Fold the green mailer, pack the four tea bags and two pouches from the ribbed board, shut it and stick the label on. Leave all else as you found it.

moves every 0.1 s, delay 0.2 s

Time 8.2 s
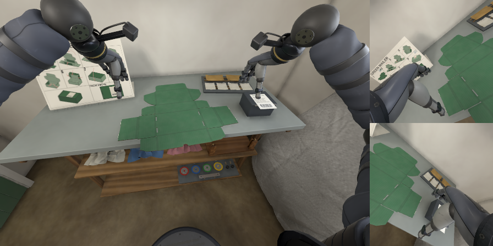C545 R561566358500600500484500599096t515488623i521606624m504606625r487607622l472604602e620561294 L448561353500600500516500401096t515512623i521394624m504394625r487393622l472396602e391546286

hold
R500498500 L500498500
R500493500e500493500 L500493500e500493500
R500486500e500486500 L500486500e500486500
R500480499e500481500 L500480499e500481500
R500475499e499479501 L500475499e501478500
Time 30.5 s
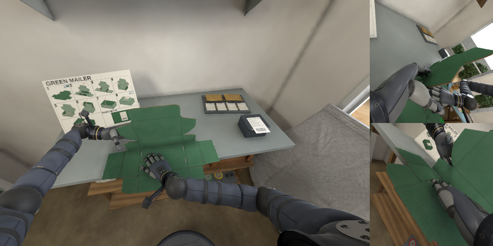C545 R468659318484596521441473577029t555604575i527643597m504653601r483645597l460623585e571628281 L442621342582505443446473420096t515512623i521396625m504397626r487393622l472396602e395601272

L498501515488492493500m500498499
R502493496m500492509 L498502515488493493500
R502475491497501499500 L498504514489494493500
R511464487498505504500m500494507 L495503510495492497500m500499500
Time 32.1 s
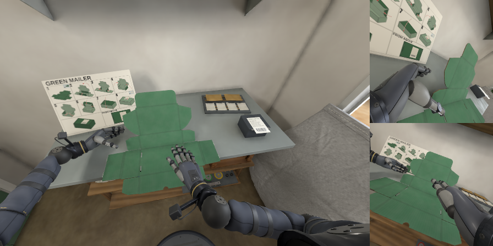C545 R493633307457584532485458590029t555604575i527643597m504654602r483645597l460623585e595627260 L419632353596525515516499401096t515512623i521396625m504393625r487393622l472396602e384609244

L501500500500500500500
L500500500
Rt504498501i500499502
Rt519481511i498491510m500495505r500497503
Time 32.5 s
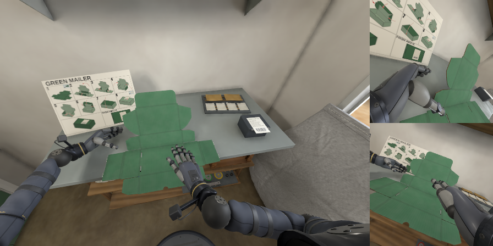C545 R493633307457584532485458590029t555604575i527643597m504654602r483645597l460623585e595627260 L419632353595526516517500401096t515512623i521396625m504393625r487393622l472396602e384609243

Rt522453529i496479519m500479516r502489511l502497504
Rt500426543i495470522m500464520r503483515l505492510
Rt457411539i496472516m500463515r504474518l509485515
Rt444429521i498483509m500477507r503479512l509485513
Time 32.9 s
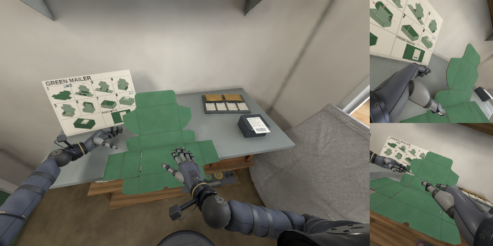C545 R493633307457584532485458590052t576561603i523623615m504632618r484635607l462620589e595627260 L419632353595526516517500401096t515512623i521396625m504393625r487393622l472396602e384609243

Rt459459504m500488502r502484508
Rt482481497r501489504l503497503
Rt491493498l501500500
Rt493497499l501501499
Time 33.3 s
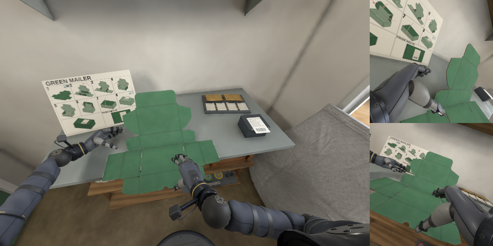C545 R493633307457584532485458590096t522491624i521606624m504607625r487611621l471603603e595627260 L419632353595526516516500401096t515512623i521396625m504393625r487393622l472396602e384609243

hold
R501502498502500501500t498508501i500487501m500491500r500491500l501494503 L500500501t500492501i500509501m500509500r500509500l500506503
R503507493505500501500t500511501i500483501m500487500r500488500l500492505 L500501503500500501500t500488501i500512501m500512500r500512500l500509505
R504512490509500502500t500514501i500486501m500487500r500489500l500493504 L501501505500500502500t500487501i501512500m500512500r500512500
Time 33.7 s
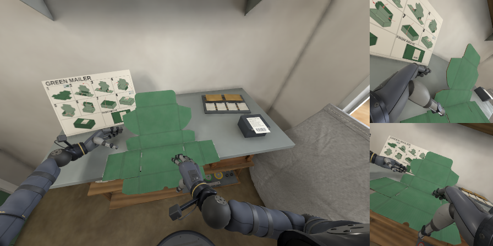C545 R493633307456584533485457589096t515490624i521602625m504604625r488605622l472603603e596627259 L419632353595526516517500401096t515510624i520398625m504396625r488395622l472397603e384609244

R502516490514500503500t500512500i500487500m500488500r500489500l500491504 L501501506500500502500t500494501i501502500m500501500r500506500l500505502
R500520490517500502500t500512500i500487500m500488500r500489500 L500502506499500502500t500490501i500503500m500503500r500506500l501506502
R498523490518501501500t500513500i500489500m500488500r500489500l500492502 L500503506499500502500t500497500i500503500m500504500r500503500l500501500
R497523493519503500500t500512500i500494500m500488500r500489500l500486501e494504484 L500502507500500502500r500503500l500503501
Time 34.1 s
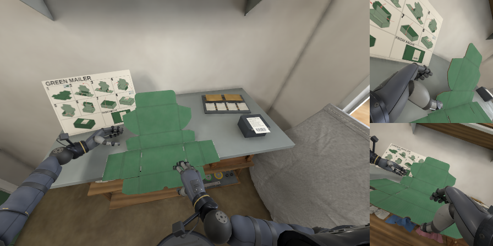C545 R494640303454575548486441579062t515507624i521582625m504587625r488589622l472592608e599627249 L419633356595528516516500401076t515497625i521408626m504405625r488408622l472407607e385609246

R497522497519504499500t500511500i500495500m500489500r500488500l500486500e489507492 L500503508500500503500t500502499i500499500m500501500
R495518502520506497500t500502500i500496500m500495500r500495500l500490500e481511495 L500503509499500503500t500488500i500506500m500504500l500502501
R492513507520510496500t500502500m500497500r500495500e471515496 L500503510499499503500t500499500i500501500m500503500r500501500
R491508512518510497500 L500503510500499503500t500490500i500505500m500504500
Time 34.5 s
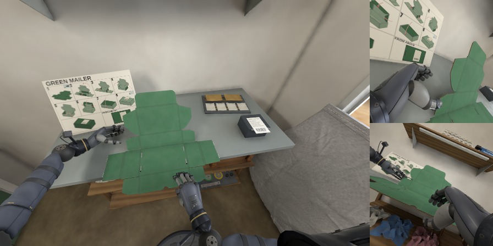C545 R493649303459559570489421560039t515519625i521574625m504573625r488576622l472576609e595630244 L419634359594532515516500401068t515493625i521411626m504409625r488411622l472409608e386608250

R493507517516505500500t501512498i500494499m500497499 L500503509500500503500t500505500i500498500m500501500
R496507520513501501500t500503500i500498500m500499500 L500503509499500503500
R497505519511500502500t500511498i500494499m500497500 L501502510499500503500m500499500
R498503514509500502500t499496501i500503501m500501501 L500502509500500503500
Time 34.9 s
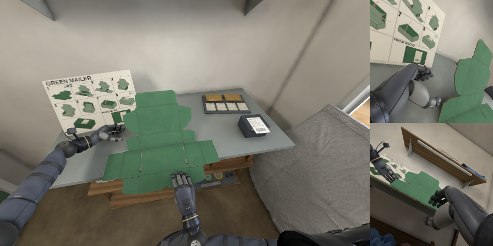C545 R490652310467540586493409540030t516525624i521569625m504571625r488573622l472575609e585634247 L419636363592536516517500401064t515492625i521413626m504413625r488411622l472409609e387608254

R498501510507500501500i500503500 L500502507500500503500
R499500508506500501500 L500503506
R499500506507500501500 L500501506500499502500
R500500504506500501500 L500502506
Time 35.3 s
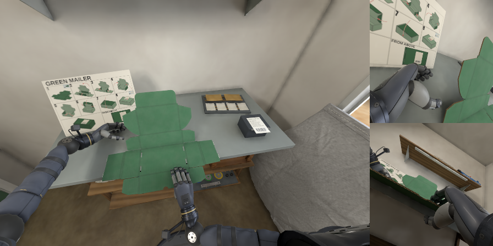C545 R489652315466529590495404529034t515522625i521572625m504572626r488573622l472575609e582635252 L419637367591540515517500401067t515494625i521412626m504412625r488411622l472409609e389607258

R500500502504500501500 L500502505499500502500
R500499501 L500501504
L500499502500500501500
hold
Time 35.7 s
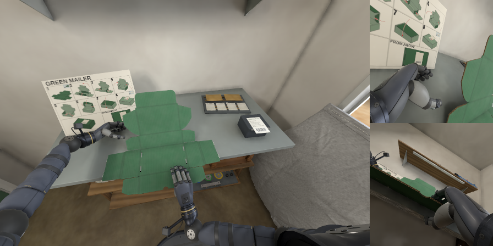C545 R489652316466522591496403522035t515522625i521572625m504572626r488573622l472575609e580635254 L419638369589542515517500401067t515494625i521412626m504412625r488411622l472409609e389606260

R500500500
hold
R500502500496500499500
R500505501489500498500
R501504500482501497500
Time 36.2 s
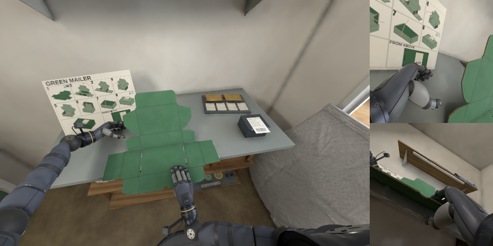C545 R489652316466523591496403523035t515522625i521572625m504572626r488573622l472575609e580635253 L419638369589542516517500401067t515494625i521412626m504412625r488411622l472409609e389606260

R501499499477501496500
R501497499474500495500
R501496501473499496500m499498499
R501496502473499496500m499496499r500498499e504499495 L500501501
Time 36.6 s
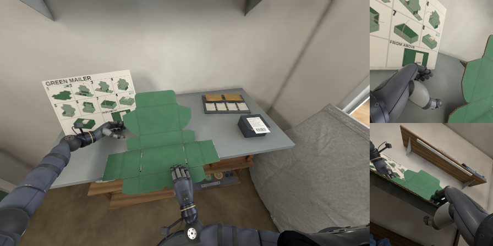C545 R489653316469549581492413549037t515522625i521573625m504575626r488574622l472575609e584634248 L419638369589542516517500401067t515494625i521412626m504412625r488411622l472409609e389606260

R500496503473499496500r500497499e500500504
R500497504472499496500m500493499e495501511
R500497504472499496500t501505499m500497499r500499500l500497500e491501518
R500499505471499496500t501510499i500498500e487501525
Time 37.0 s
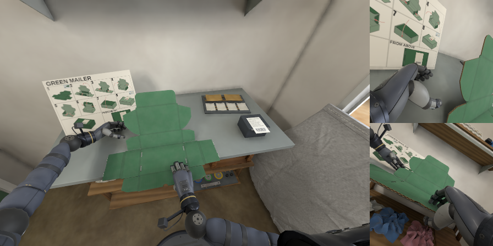C545 R489650316471577556487438578040t515520625i521572625m504578626r487576622l472575609e584634248 L419638369589542516517500401067t515494625i521412626m504412625r488411622l472409609e389606260

R499500506470499496500e483501529
R499501506470500496500t500508499i500497500m500495500r500499500e479501531
R499502507470500496500t500506499i500497500l501499500
R499504508469499496500t500507498i500497499m500494500
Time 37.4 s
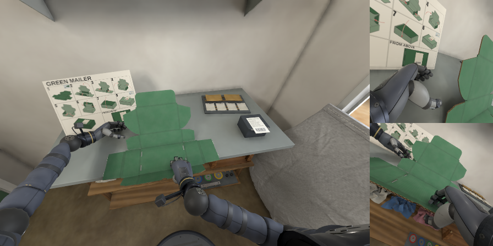C545 R489647317475594523484473595032t516527624i521571625m504578625r488576621l472572609e577635260 L419638369589542516517500401067t515494625i521412626m504412625r488411622l472409609e389606261

R499505508469499495500t500505499l500498500
R499507507469500495500t500501500i501500500e476492532
R499508507469500496500t499497501i500502501m500498501r500501501e484486537
R499508506470500496500t499496501e492482538
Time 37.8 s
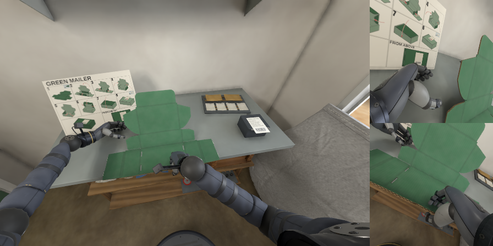C545 R489645319480597485483512598024t516532623i521567624m504575624r488573620l472571609e566632274 L419638369589542516517500401067t515494625i521412626m504412625r488411622l472409609e389606261

R499508504473500496500i500502500e496481534
R500509502480501497500t500498500e499486522
Rt500499500i500502500e501495508
Rt500499500r499504502
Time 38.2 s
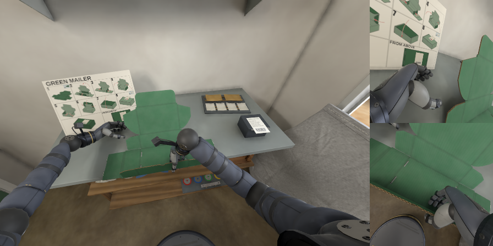C545 R488644321485587452484546588028t515527624i521570625m504570623r488570619l472570609e564624289 L419638369589542516517500401067t515494625i521412626m504412625r488411622l472409609e389606260

R501510496496500500500
hold
Rm500505502
Rt500496501i500513501l502509500
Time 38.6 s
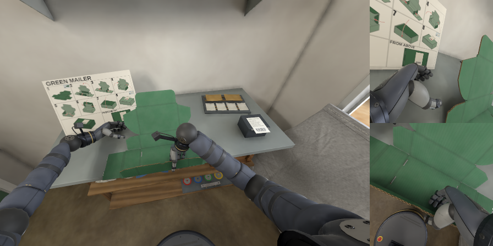C545 R488643321485585450485548586030t515524624i521571625m504569623r488569619l472570609e564624290 L419638369589542516517500401067t515494625i521412626m504412625r488411622l472409609e389606260

Rt500494501l502513499
Rt499494501i500514501l502513499
Rt500498501i499514501l501511498
Rt500503500l501508499
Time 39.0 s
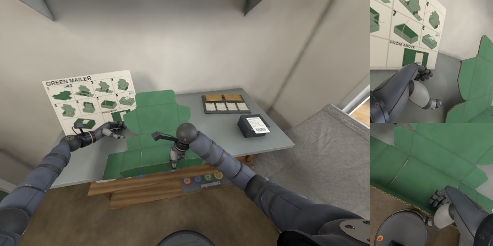C545 R488643321485585450484548586038t514518625i521573625m504571623r488571620l474582609e564624290 L419638369589542516517500401067t515494625i521412626m504412625r488411622l472409609e389606261

Rt501508499i499514500l501511497
Rt502513498l501512496
Rt503513496i500514500l502512496
hold
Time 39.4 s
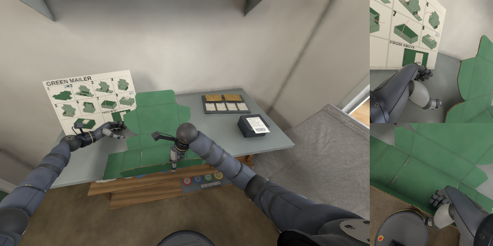C545 R488643321485585450484548586035t515523624i520576625m504572624r488572620l474587608e564624290 L419637370589542516517500401067t515494625i521412626m504412625r488411622l472409609e389606261

hold
hold
L512503492499499504500t500498500i500503500m500504500r500504500l500505501
L525504480498499507500t500497500i500504500m500505500r500505500l500507501
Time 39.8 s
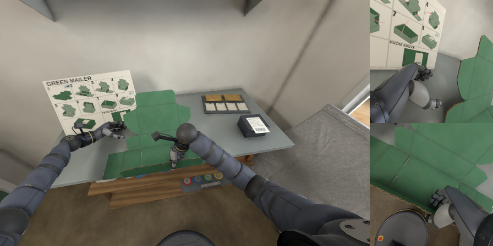C545 R488643321485585450485548586028t517531621i520576625m505573624r488572621l475589607e564624290 L419637370589542516517500401067t515494625i521412626m504412625r488411622l472409609e389606261

Rt498488504i501514500l498504500 L528502470499500501500m500505500r500505500e482498467
Rt497481505l497503500 L524500467501500493500t500497500i500504500m500505500r500505500l500504500e489504466
Rt497480504i502514500l495504500 L523499474503500486500t500498500i500504500m500505500r500505500l500503500
Rt498483501i502514500l493506499 L524498486503501482500t500497500i500504500m500505500r500505500l500503500
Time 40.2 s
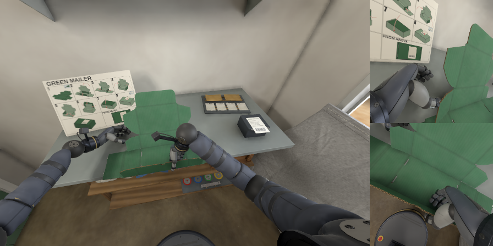C545 R488643321485585450485548586039t515520625i520577625m504573624r488572621l475589608e564624290 L430638357589543517518500402058t515490625i521416626m504418625r488417622l472417610e383606248

Rt500496500l492509498 L528499501502501486500t501497500i500505500m500505500r500505500l500503500
Rt502510499i502514500l493510496 L530500512t501497500i500505500m500505500r500505500l500503500
L529501510t501496500i500505500m500505500r500505500l500503500
L527502502t501496500i500506500m500505500r500505500l500504500
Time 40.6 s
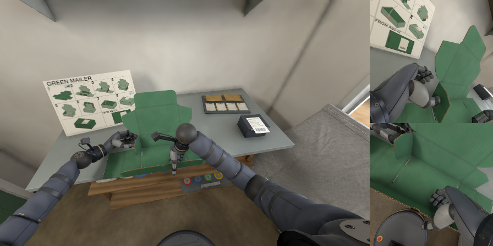C545 R488643321485586450485548587052t513509626i521579625m504574624r487573621l474590609e564624290 L442636355595526517518500402048t514486625i521423626m504424625r488424622l472421610e389614246

L524502494t501495500i500506500m500505500r500505500
L520502490t501500500i500501500m500505500r500505500l500504500
L512502494t500501500m500505500r500505500l500504500e496498495
Lm500505500r500505500l500504500e498498499
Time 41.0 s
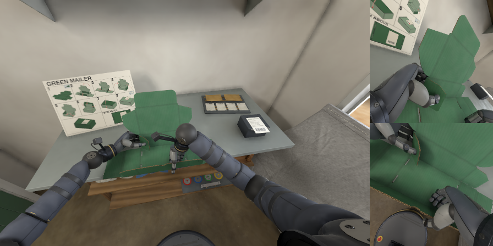C545 R488643321485586451485548587045t514516625i521579625m505574624r487573621l473591609e564624290 L452636352595526517518500402038t515482625i521428626m504431625r488430622l472425610e390615245

Lm500502500r500505500l500505500
Lt500493499i500504499m500500499r500503500l500506500
Lt501490499i500505499m500500499
Lt501492499m500501499
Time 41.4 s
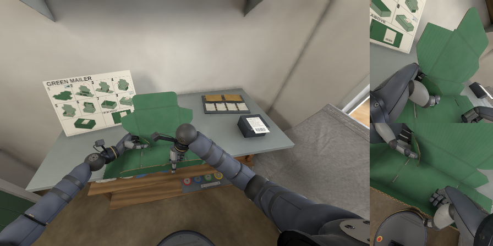C545 R488643321485586451485547587045t515516625i521579625m505574624r487573621l473592608e564624290 L453636352595526517518500402038t515483625i521428626m504433626r488436622l472432610e389615245

R501513501 Lt500494499i500505499m500503499
Lt500495499i500506499
hold
Lt500494499i500507499m500504500r500502500l500502500
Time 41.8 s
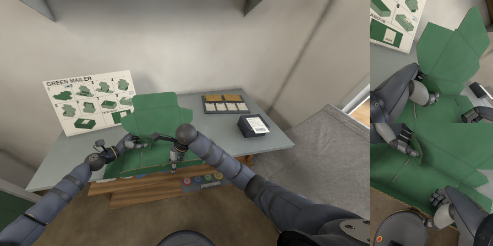C545 R488643321485586451485547587045t515516625i521579625m505574624r487573621l472592608e564624290 L453636352595526517518500402028t515476624i521431625m504434624r488436622l472434610e389615244

Lr500503500l500503500
Lt500495499i499506499m500503500
Lt500495499i499506499m500503499r500503500l500503500
Lm500504499
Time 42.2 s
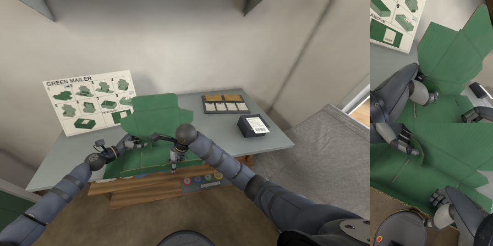C545 R488643321485586451485547587045t515516625i521579625m505574624r487573621l472592608e564624290 L453636352595526517518500402021t515472623i521435625m504437625r488439622l472436610e389615245

Li500505499r500502500l500502500
hold
Lt500497500m500503500r500502500l500502500
hold
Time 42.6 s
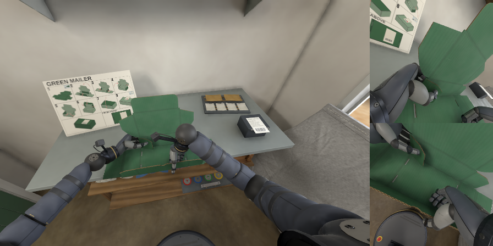C545 R488643321485586451485547587045t515516625i521579625m505574624r487573621l472592608e564624290 L453636352595526517518500402016t515470623i521438624m504440624r488441622l472439610e389615245

Lt500496500i500504500m500503499
Li500505500m500504499r500502500l501502500
Lt500496499i500505499
Lt500495499i500505499m500505499r500503500l500503500
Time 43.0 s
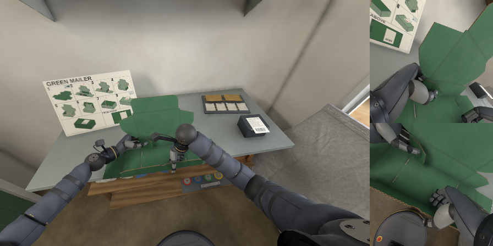C545 R488643321485586451485547587045t515516625i521579625m505574624r487573621l472592608e564624290 L453636352595526517518500402013t515468623i521439625m504441624r488443622l472441610e389615245

hold
Lt501495499m500504498
Lt501495499i500503499m500504498r500503499
Lt501495499i500504499
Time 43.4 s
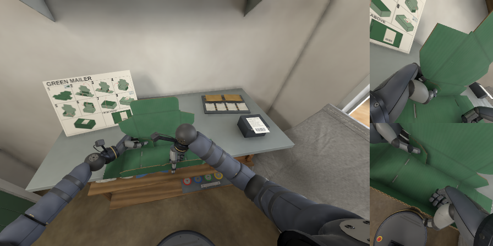C545 R488643321485586451485547587045t515517625i521579625m505574624r487573621l472592608e564624290 L453636352595526517518500402007t515465623i521442624m504444624r488445622l472444610e389615245

Lt501495499m500504499r500503499
Lt500498499i500502499m500502499r500501499
Lt500501500i500499500m500499500r500499500
Lt500502500i500498500m500498500r500498500l500498500
Lt500503500i500497500m500497500r500497500l500497500
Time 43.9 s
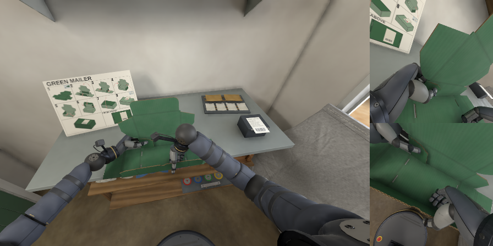C545 R488643321486586451485547587045t515517625i521579625m505574624r487573621l472593608e564624290 L453636352595526517518500402006t515465623i521443624m504444624r487445622l472444610e389615245

Lt500504500i500496500m500496500r500496500l500495500
Lt500509500i500491500m500489500r500488500l499490500
Lt500520501i500481500m500481500r501484500l500479500
Lt500528500i499476500m500480501r501481500l499480501
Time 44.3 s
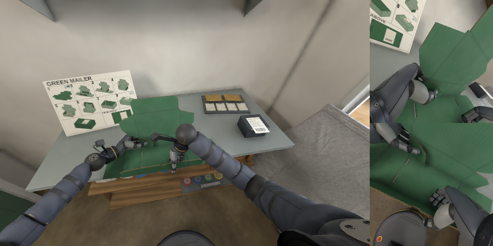C545 R488643321486586451485547587045t515517625i521579625m504574624r487573621l472593608e564624290 L453636352595526517518500402019t515470623i521436625m504438624r487439622l472438610e389615245

Lt500525500i499481500m500485501r500487500l500483499
Lt500509500r499489500l501491499
Lt500498501
Lt500494501i501501501
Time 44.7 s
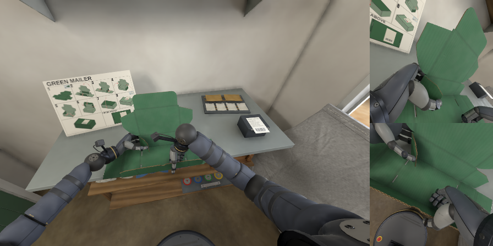C545 R488643321486586451485547587045t515517625i521580625m504574625r487573621l472593608e564624290 L453636352595526517518500402069t515498624i520412625m504417625r488419622l471415610e389615245

Li501504501m500501500r500503500l500505500
Lt500493500i500506500m500503499r500505500
L494501505i500505500
L483501510t500494500i500504500m500503500r500503500l500503500
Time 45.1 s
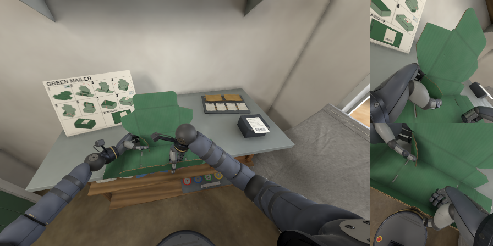C545 R488643321486586451485547587045t515517625i521580625m504574625r487573621l472593608e564624290 L453636352595526517518500402061t515492625i521415625m504417625r487419622l472418609e389615245

L472502511t500494500i500503500m500499501r500495500l500495500
Ri499510500l502507496 L466503507t500502500i500498500m500496501
Ri499513500l503507496 L461503492
Ri498514499l504506497 L456502472m500498500e483492468
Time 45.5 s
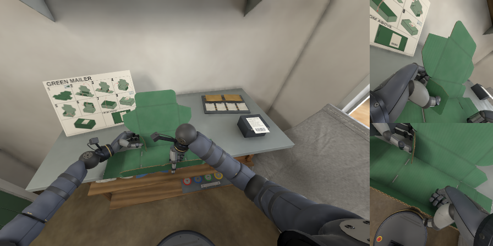C545 R488643321485586451485547587045t515517625i521580624m504574625r487573621l472593608e564624290 L443636354595526517518500402053t515486625i521419625m504418626r487417622l472414609e389615245

L460502452e479488451
Ri497514499 L471502437500500499500t500501500e481484438
Ri498514499l502506497 L486502430
L498501430
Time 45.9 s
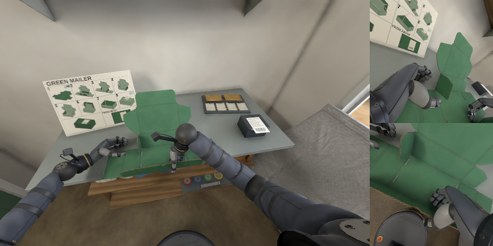C545 R488643321485586451486548587045t515517625i520581624m504574624r487573621l474594607e564624290 L426636334595526518518500402060t515490625i521416625m504416626r487415622l472413609e381609225

L505501432
L509502433e514487435
L513502437e528496437
L525502456e528501454
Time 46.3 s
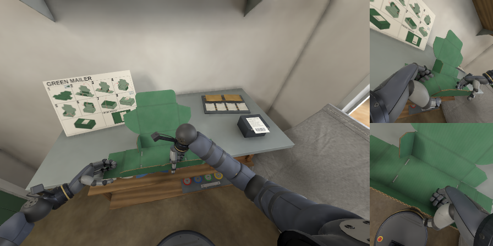C545 R488643321485586451485548587046t515517625i520582623m504574624r487573621l474595607e564624290 L427636304595526518518500402060t515490625i521416625m504416626r487415622l472413609e382602197

L532501477e518501475
L522501493
L507502500
hold
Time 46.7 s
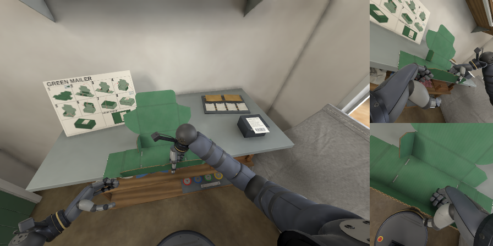C545 R488643321485586451485548587046t515517625i520582623m504574624r487573621l474595607e564624290 L437636290595526518518500402060t515490625i521416625m504416626r487415622l472413609e390602183

hold
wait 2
L499502504
L499503505
hold
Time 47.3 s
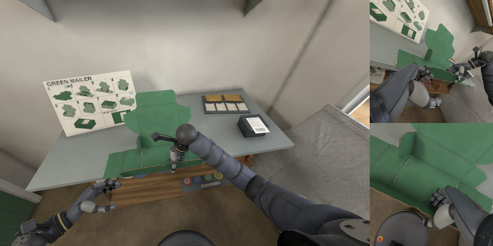C545 R488643321485586451485547587046t515517625i520582623m504574624r487573621l474595607e564624290 L437636290595526517518500402060t515490625i521416625m504416626r487415622l472413609e390602183

hold
L500501503
hold
L500501506t500496500i500504500m500505500r500504500l500504500
L501501521i500505500r500505500
L504501536t500495500i500505500m500505500r500505500l500504500
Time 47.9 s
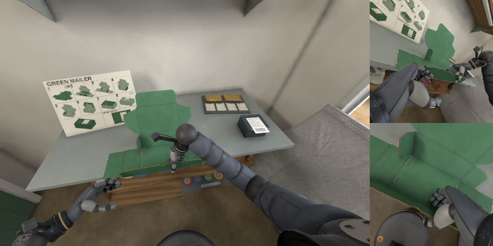C545 R488643321485586451485547587046t515517625i520582623m504574624r487573621l474595607e564624290 L437636291595526517518500402058t515490625i521417625m504417626r487416622l472414609e390603184

L507501543t500496500i500505500m500506500r500505500l500504500
L509502542t500496500i500505500m500506500r500505500l500504500
L514501538t500496500i500505500m500505500r500505500l500504500
L518501533t500496500i500505500m500505500r500506500l500504500e492507533
